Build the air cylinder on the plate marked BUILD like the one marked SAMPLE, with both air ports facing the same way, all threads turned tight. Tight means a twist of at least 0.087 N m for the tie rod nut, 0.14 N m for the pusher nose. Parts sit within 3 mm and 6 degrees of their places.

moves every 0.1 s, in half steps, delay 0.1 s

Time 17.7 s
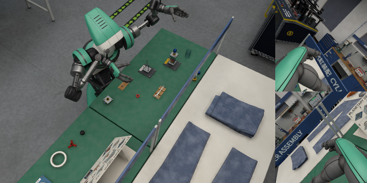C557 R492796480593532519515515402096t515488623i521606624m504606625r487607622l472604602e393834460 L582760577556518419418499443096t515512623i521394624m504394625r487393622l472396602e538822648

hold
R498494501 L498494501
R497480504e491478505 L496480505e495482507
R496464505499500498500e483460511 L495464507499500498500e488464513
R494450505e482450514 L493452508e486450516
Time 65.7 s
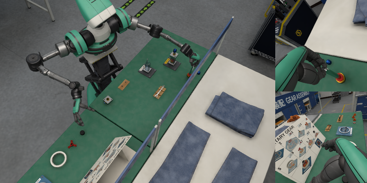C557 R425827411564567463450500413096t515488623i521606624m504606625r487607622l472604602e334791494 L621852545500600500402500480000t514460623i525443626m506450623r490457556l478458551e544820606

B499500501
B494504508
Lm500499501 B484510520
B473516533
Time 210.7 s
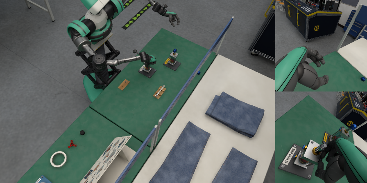C557 R531863552500600500565500576001t517535606i519558608m507543574r490540566l478539560e437807510 L589827638543567439419500442030t515476624i524431625m506430625r490460566l479460559e496791719

Ri500495500
Rt500503499i500497498r500500499l501500499
Rm500500498r500500498l501501498
Rt500505499i501497498m500500497r500500497
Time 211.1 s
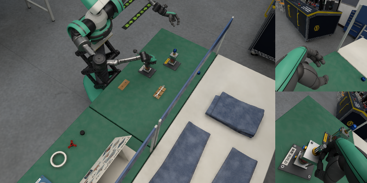C557 R531863552500600500565500576001t518533606i519555608m507543574r490540566l479539560e437807510 L589827638543567439419500442030t515476624i524431625m506430625r490460566l479460559e496791719

Rt500505498i501496498l500500498
R499500498498510501500t500505498i501494497m500500497r500500497l500500498
R499502498498530501500t500506498i501493497m500500497l500500498
R499504498500548500500t500507497i501493496r500501498l500501498e483472484
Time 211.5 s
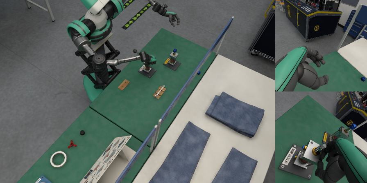C557 R531863552500600500567500574000t518534606i519556608m507543571r490540563l479539557e437806510 L589827638543567439419500442030t515476624i524431625m506430625r490460566l479460559e496791719

R498504496500560500500i501493496m500500498r500501498l500501498
R498504496500564500500t502508496i502493496m500500498r500501498
R496504497500562500500
R497502499500548500500t503509496i502491495m500501498r500501498l500500499
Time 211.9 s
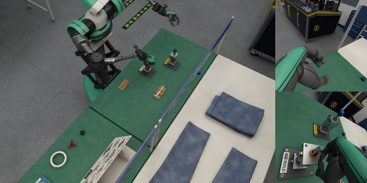C557 R531863552500600500591500541000t516535606i519555608m507544568r490541560l478540554e434800507 L589827638543567439419500442030t515476624i524431625m506430625r490460566l479460559e496791719

R498502501500526500500
Rt502510495i500490494m500501498r500501498l500501498
Rt503511494i501489494
hold
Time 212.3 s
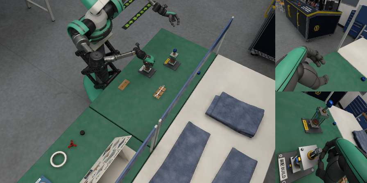C557 R531863552500600500598500520000t516535606i519555608m507545566r490542558l478541553e434797507 L589827638543567439419500442030t515476624i524431625m506430625r490460566l479460559e496791719

R498502501t502507496i501493496
R496500502t500501499i500499499l500500501
R496498502500488500500t500499500i500501500m500500501r500500501
R498494501500460500500t500498500i500502500
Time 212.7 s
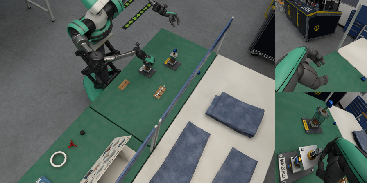C557 R531863552500600500598500521000t516535606i519556608m507545565r490542558l478541553e434797507 L589827638543567439419500442030t515476624i524431625m506430625r490460566l479460559e496791719

R499492503500436500500t500497501i500502500
R501494502500426500500t500496500i499503499l500499500
R503500501500422500500i499505500m500499504r500498503l500500502
R503504501500422500500t501499500m500499505r500499505l501498503
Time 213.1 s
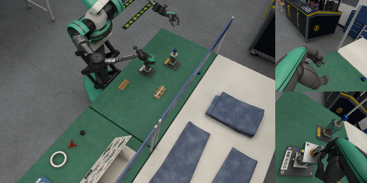C557 R531862552500600499573501568006t516531606i518560608m507544566r490542559l478541554e436804509 L589827638543567440419500442030t515476624i524431625m506430625r490460566l479460559e496791719

R501508502502428499500m500499506r500499505l501498503e538526535
R498506501502452499500m499500505r500500504l500499502
Rm499500502l500500502
Rm500500502r500500502
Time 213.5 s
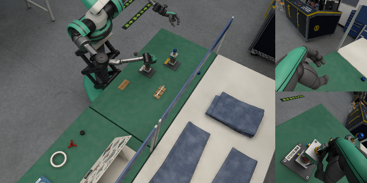C557 R531863552500600500545500589007t517531606i518562608m506543573r490541564l478539557e441807513 L589827638543567439419500442030t515476624i524431625m506430625r490460566l479460559e496791719

Rm500500501l501500502
R500500500
Ri500500499
R500500500500514500500
R500500500498546501500
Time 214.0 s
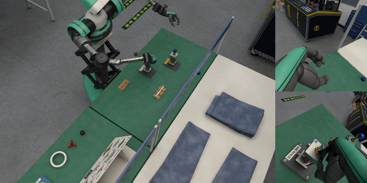C557 R531863552500600500546500589007t517531606i518563608m506543574r490541566l479539559e441807513 L589827638543567439419500442030t515476624i524431625m506430625r490460566l479460559e496791719

R500498500500554500500
R498498501501530497500
R500498500l500500501
hold
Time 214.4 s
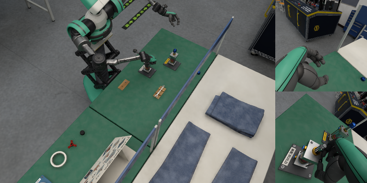C557 R531863552500600500568500573007t517531606i518563607m506543574r490541566l479539559e437805509 L589826638543567439419500442030t515476624i524431625m506430625r490460566l479460559e496791719

hold
Rt500505500i500496501m500500501
hold
Ri500495500
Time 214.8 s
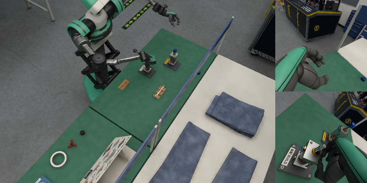C557 R531863552500600500568500573004t517533606i518561608m506543574r490541566l479539560e437805509 L589827638543567439419500442030t515476624i524431625m506430625r490460566l479460559e496791719

Rt501498500i501494500
Ri501494500
Rt500497500i500495500
Rt500501499i500498498
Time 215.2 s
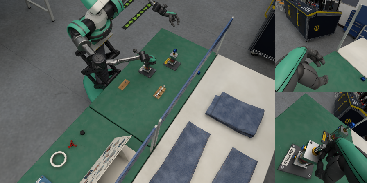C557 R531863552500600500568500573001t518533607i519556609m506543574r490541566l479539560e437805509 L589827638543567439419500442030t515476624i524431625m506430625r490460566l479460559e496791719

Rt500504498i501497497m500500498r500500498l500500499
Rt500505498i501496497m500500497r500500497l500500498
Rl500500497
R500502500500510500500t500505498i501494497m500500497r500500497
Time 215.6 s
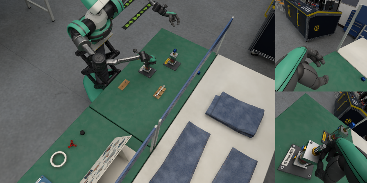C557 R531863552500600500568500573001t518534606i519555608m506543573r490541564l479539559e437805509 L589827638543567439419500442030t515476624i524431625m506430625r490460566l479460559e496791719

R499502498498530501500m500500497l500500498e491480491
R499504498498548501500t500506497m500500497r499501498l500501498
R498504496500558500500t501506497i501493496r499501498
R497504499502560499500t501507496i501492496m500501498l501501498
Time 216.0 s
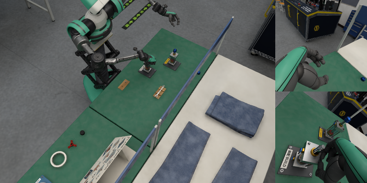C557 R531863552500600499581501558000t517534606i519555608m506543569r490541561l478540556e435801508 L589826638543567439419500442030t515476624i524431625m506430625r490460566l479460559e496791719

R497504499500556500500e499466498
R497504499500542500500t503508496m500501498r500501498
R498502501500522500500i502491495m500500498l500500499
hold
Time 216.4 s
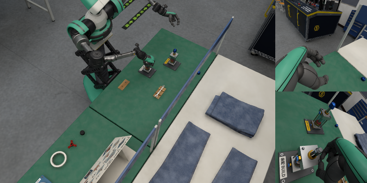C557 R531863552500600500598500521000t516535606i519555608m506545567r490542559l479541554e434795507 L589827638543567439419500442030t515476624i524431625m506430625r490460566l479460559e496791719

Rt503510495i502489494m500500498r500500498l500500498
hold
R497502504t501506497i500494496r500500499l500500499
R496500505t499501499i498499499m500500501r500500501l500500501
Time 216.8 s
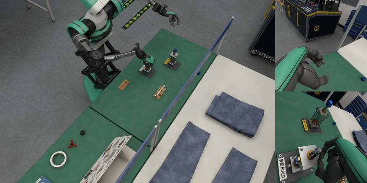C557 R531863551500600500598500519000t517535606i522554608m506544565r490542558l478541552e434795507 L589827637543567439419500442030t515476624i524431625m506430625r490460566l479460559e496791719

R497498504501486502500t500499500i498501500
R499494503501456502500t500498500i499502500
R499492503500434500500t500496501i499503500
R501494502499424498500t500496500i499504500m500500501l500500501
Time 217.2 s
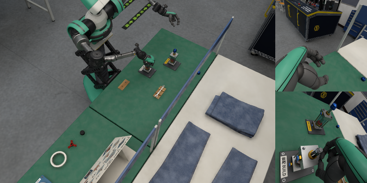C557 R531862552499600500592501540002t517533606i520556608m506544566r490542558l478541553e434798507 L589827638543567439419500442030t515476624i524431625m506430625r490460566l479460559e496791719

R503500501500422500500i499506500m500499504r500500502l500500502e522558520
R503504501502422499500t501500500m500500506
R501508502502430499500m500500506l501498503
R499506503500456500500m500500504r500500502l501498503
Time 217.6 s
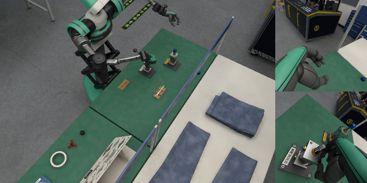C557 R531863552500600500556500583008t517531606i518562608m506544570r490542560l478541555e440808513 L589827638543567439419500442030t515476624i524431625m506430625r490460566l479460559e496791719

R498502501500484500500m500500503l501499503
Ri499500500r500500502
Rm500500501r500500502l500500502
Rt500503500i500497500r500499504
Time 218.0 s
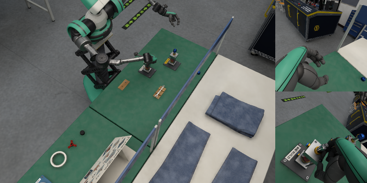C557 R531863552500600500545500589007t517531606i518563608m506544574r490542563l479539558e442809514 L589827638543567439419500442030t515476624i524431625m506430625r490460566l479460559e496791719

Rt500505500i501495500
Ri501495500r500499502
Ri501495500
Rt500497500i500495500
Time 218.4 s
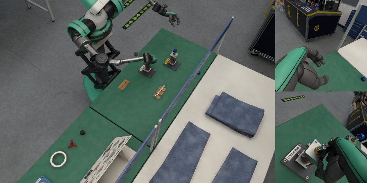C557 R531863552500600500545500589002t517534607i518559608m506544574r490541566l478539559e442809514 L589827638543567439419500442030t515476624i524431625m506430625r490460566l479460559e496791719

Ri500494500
Rt500500499i500498498
Rt501504498i501497497m500500499r500500498l501500499
Rt501505498i501496497m500500497r500500497l501501498
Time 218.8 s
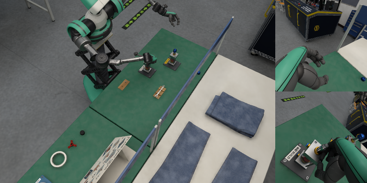C557 R531863552500600500545500589002t517533606i519555609m506544574r490540566l478539559e442809514 L589827638543567439419500442030t515476624i524431625m506430625r490460566l479460559e496791719

hold
R499500498500502500500t500504499m500500497r500500497l500500498
R499500498499520498500t500504498i501494497m500500497l500500498
R499502498499542498500t500505498m500500497r500501498l500500498
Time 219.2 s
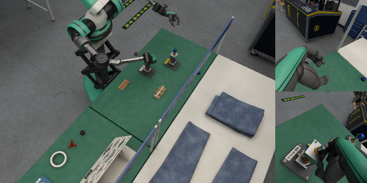C557 R531863552500600500547500588000t518534606i519556608m507544571r490540562l479539557e440809513 L589827638543567439419500442030t515476624i524431625m506430625r490460566l479460559e496791719

R498502496500558500500t501506497i501493496r500501498l500501498e469476471
R498502496500566500500t501507497i501492496m500500498
R498502496500570500500t502507497r500501498
R497502499500568500500t502508497m500500498l500500499
